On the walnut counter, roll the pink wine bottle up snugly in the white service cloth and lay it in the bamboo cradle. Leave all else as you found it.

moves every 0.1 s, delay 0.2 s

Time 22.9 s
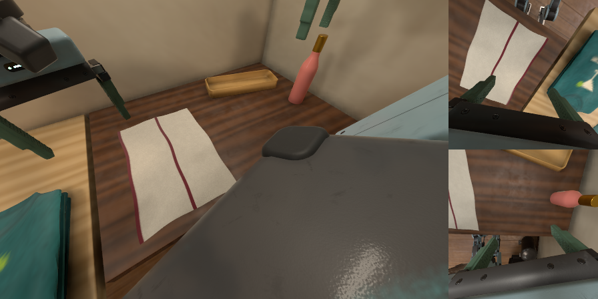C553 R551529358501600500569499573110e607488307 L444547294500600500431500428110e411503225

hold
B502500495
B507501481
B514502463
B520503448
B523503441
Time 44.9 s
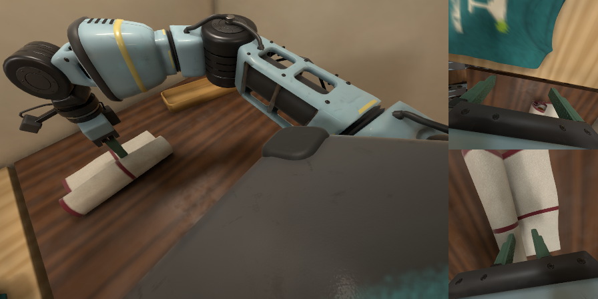C553 R425586315501600499428501569034e500530330 L403566237499600500428500569110e386529164

R494484505
R500483499500500501500
R508485493498500502500
R516486486497500504503e518492515
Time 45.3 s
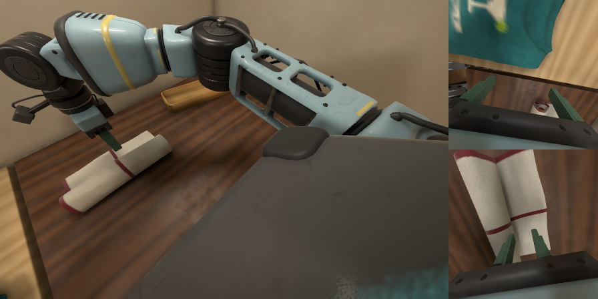C553 R422582317500600499428501569035e498529328 L403566237499600500428500569110e386529164

R526492476494500507500e530495523
R533499468491500508510e536503526
R534506468491500507500e534510523
R528510473494500506503e526509516
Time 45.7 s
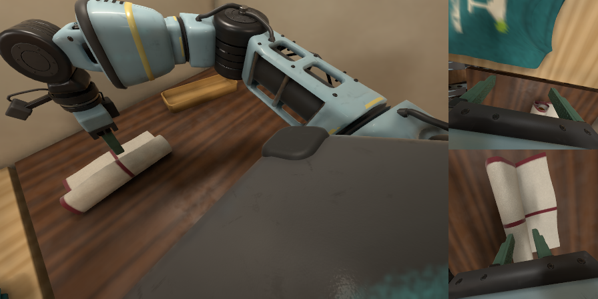C553 R433579307491599491428500569045e511528337 L403567237500600500428500569110e386529164

R518511482496500503500
R509510491
R504506496
hold
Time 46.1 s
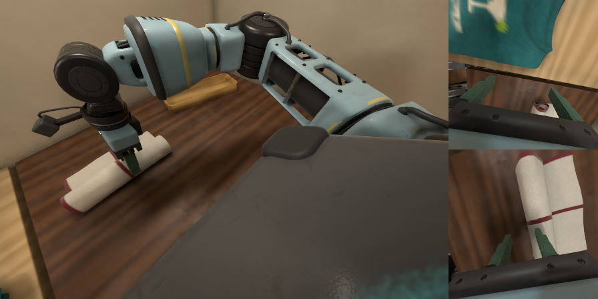C553 R442583299486598485428500569048e518531342 L403567237500600500428500569110e386529164

hold
hold
R503503497
R505506495500500500503
R504509497
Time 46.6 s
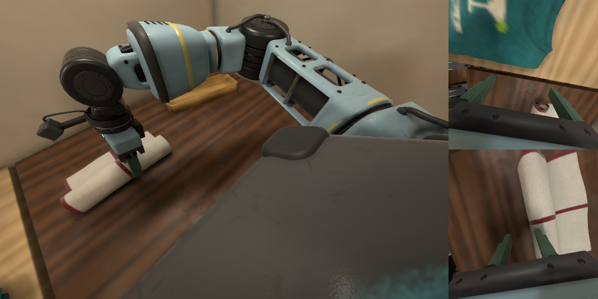C553 R442584298486598485428501569048e519532342 L403567237500600500428500569110e386529164

R500510500
R492505508501500500500
R485499515501500501500
R481498518501500501500
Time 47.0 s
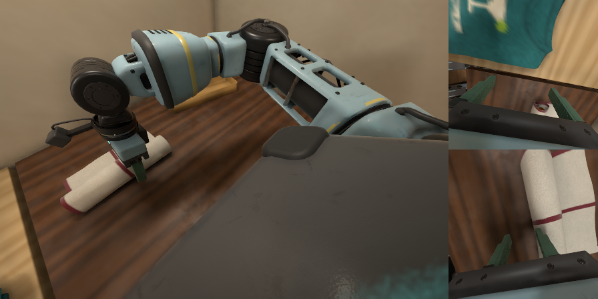C553 R443587298486598485428500569050e518534342 L403567237499600500428500569110e386529164

R481500518501500501500
R481502518501500501500e493498496
R481504518501500501500
R481506518
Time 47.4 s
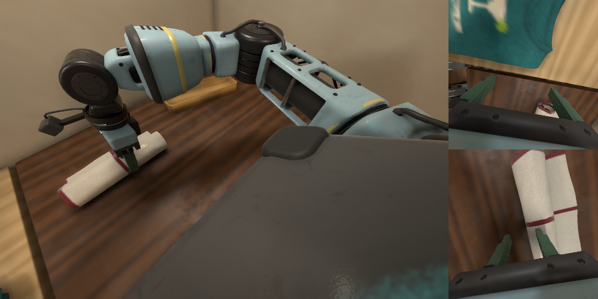C553 R435585305484598487428497569050e515533341 L403567237499600500428500569110e386529164

R482508518501500500500
R481509517501500501500
R481510517501500501500
R480504519502500502500
